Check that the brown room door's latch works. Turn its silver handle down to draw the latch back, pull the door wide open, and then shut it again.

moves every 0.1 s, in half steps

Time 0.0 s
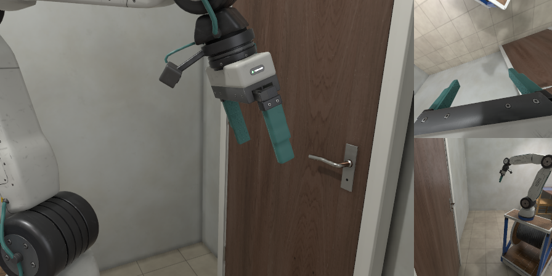C515 R519530354535594506467506594110

hold
R506502512498492498500
R517506531494480498500
R532512557488466496500
R546518579482452493500
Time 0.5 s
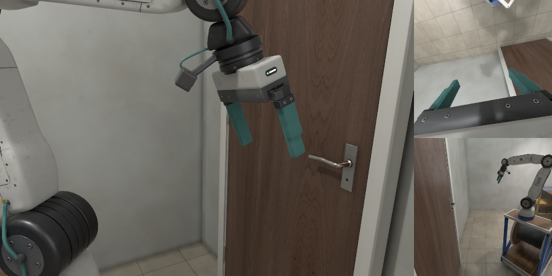C515 R524532363536593507449513585110

R551520590480442491500
R553522592480438491500
R553520592480436491500
R553520592478436489500
R553520590478436489500
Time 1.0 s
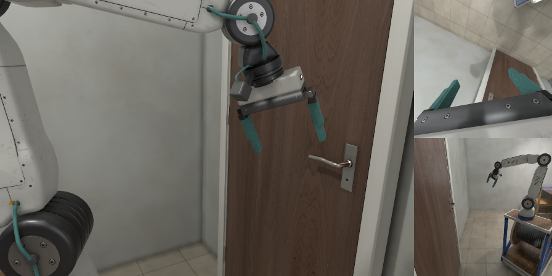C515 R539538389540591509414534538110

R553522588478436489500
R551522587476434489500
R547520585476434487500
R546518581476436487500
R546518577476436487460
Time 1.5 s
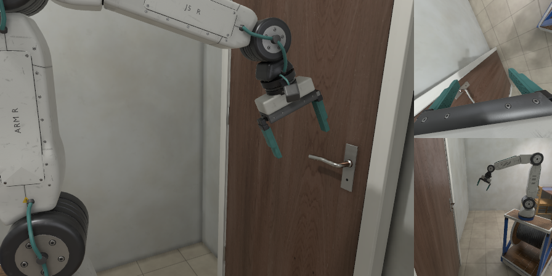C515 R552544412543589513415545472110

R544520575476436487460
R542518571476436485460
R540518567474436485500
R540516565474438485500
R538516563474438485463
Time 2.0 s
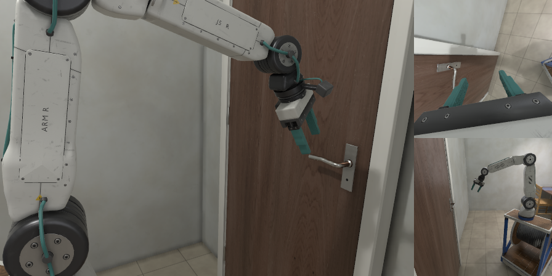C515 R564549431546587517456539419056

R536516561473438483500
R534516559473438483500
R532516553473438483500
R530516551473438481500
R530514549471438481500
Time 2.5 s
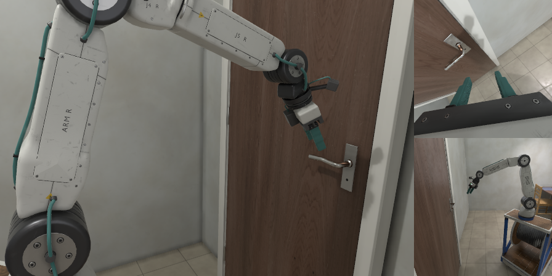C515 R573553447548585523516517403052

R527514547471440481500
R525514543471440481500
R523512541471440479500
R525512537473440479500
R521512533471440479500
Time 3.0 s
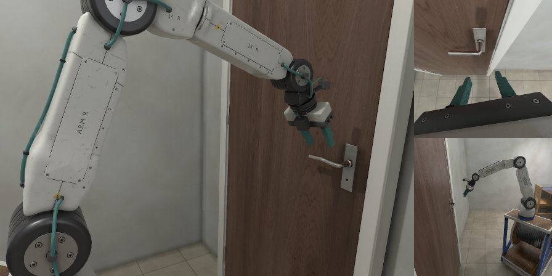C515 R580557458549582528567484428052

R521512531471440477500
R517512529471440477500
R517512526471440475500
R515510524471440475500
R513510522471442475500
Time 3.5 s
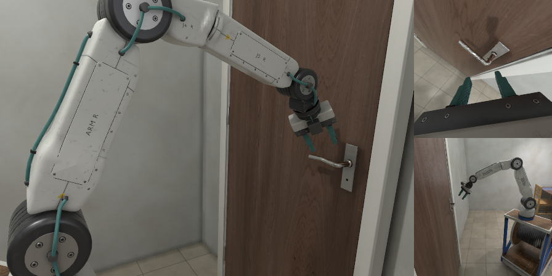C515 R585560466550579534586453483052

R513510518471442473500
R510510514471442473500
R508508510473448475500
R506506508479458479500
R504504504488474486500
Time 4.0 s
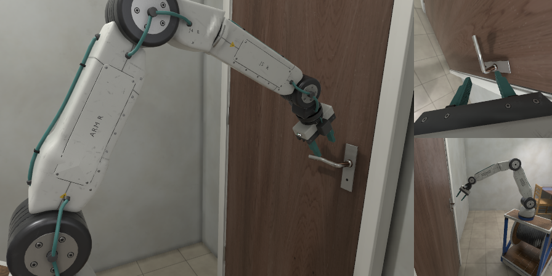C515 R587563469550577540569437534052

hold
hold
R500502504500500500500
R499516528500498500500
R502534556
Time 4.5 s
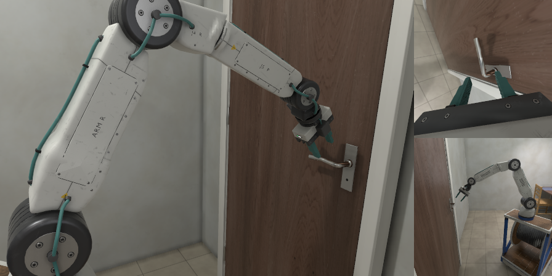C515 R587565474550577540568436537052

R508550572500498500500
R514558572500496500500
R520558559500496500500
R523550543500496500460
R521538527500498498460
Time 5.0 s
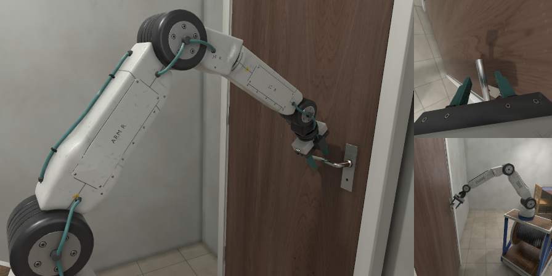C515 R592580489549577541567437539052

R516526516500500498460
R508512508
R502504502
R500500500500500500477
R500502500500500500492
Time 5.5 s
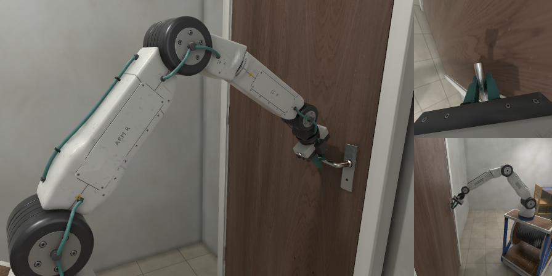C515 R594582491549576541566436539016

R500502500500500500492
R500502500500500500492
hold
R500504498496498500500
R500512496484498492500
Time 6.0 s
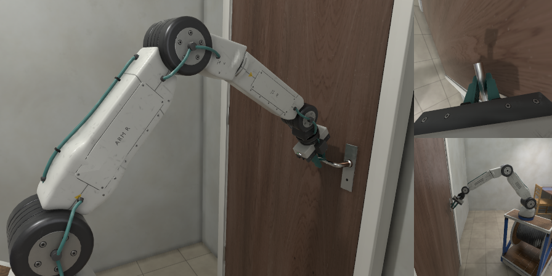C515 R594583491550576541566436539016

R502522492470498485500
R504528492463498481500
R506528490463496481500
R506528488463496481500
R506528486461496481500
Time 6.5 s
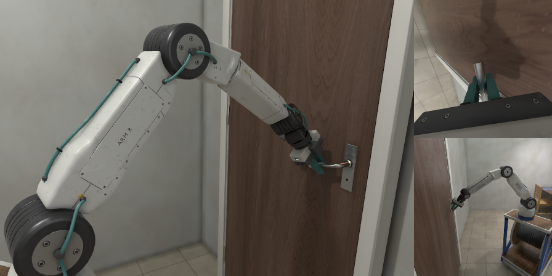C515 R595588489564574517555439557016

R508528484459496483500
R507528482461496483500
R507526478461498481500
R505524476461500483500
R489520472472502489500
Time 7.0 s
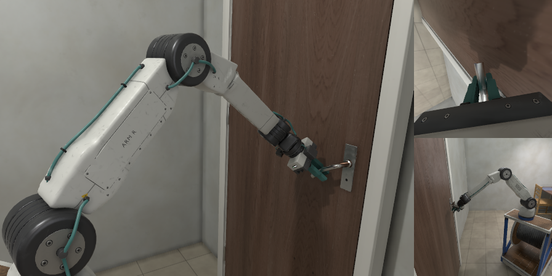C515 R596592485577564497546449573016

R469516469482506497500
R445512464490510502500
R429510460496512504500
R411506459502514506500
R403504463510514510500
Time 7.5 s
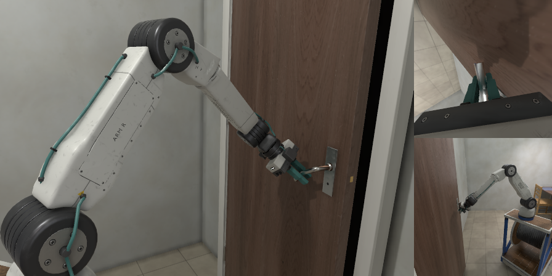C515 R577592477575565488555449566016

R397502465514514512500
R397500469514516510500
R397498471514516510500
R397498475514514510500
R397498477516516508500
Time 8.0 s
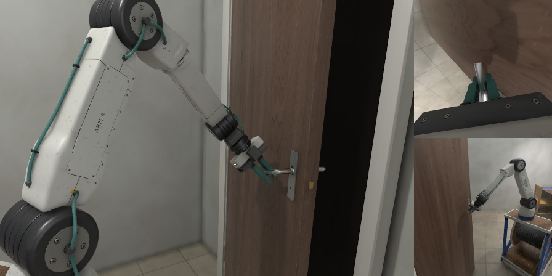C515 R547590473568572488569442545016

R395496479516516506500
R395496481516514506500
R395496483516514506500
R396494485516516504500
R396492487516516504500
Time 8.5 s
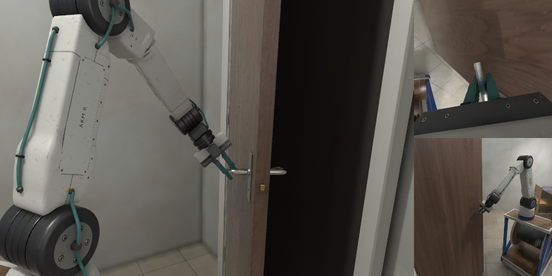C515 R518587474565576492576438520016

R394492491516516504500
R394492493516516502500
R394492495516516502500
R394492497516516502500
R394492501516516500500
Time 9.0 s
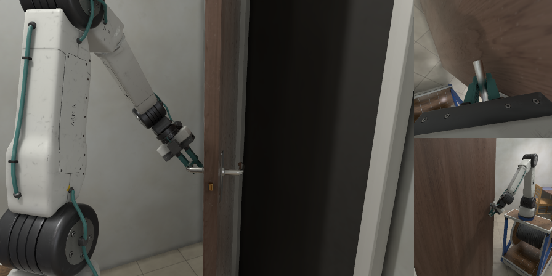C515 R490584478564577496577436493016

R396492503514516498500
R408494503508514500500
R424498500504512500500
R442500496500508502500
R456500493498506502536
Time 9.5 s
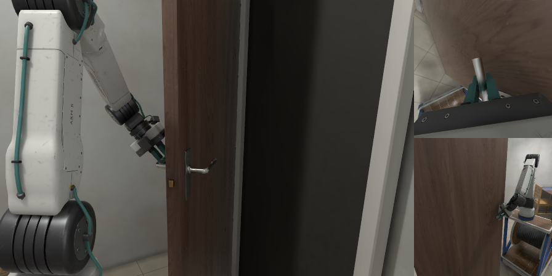C515 R470583484564576495574436479016

R476500487
hold
R495500480
hold
hold
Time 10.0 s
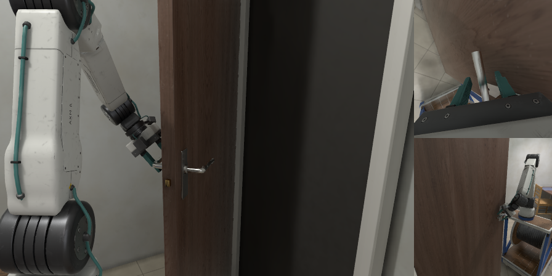C515 R468583482564577494574436479052

hold
R500500502
hold
R500500500
hold
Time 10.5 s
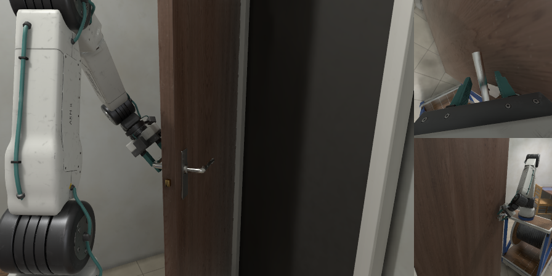C515 R468583482564577494574436479052

R498496498
R484482494
R468466487
R455452465
R448446444
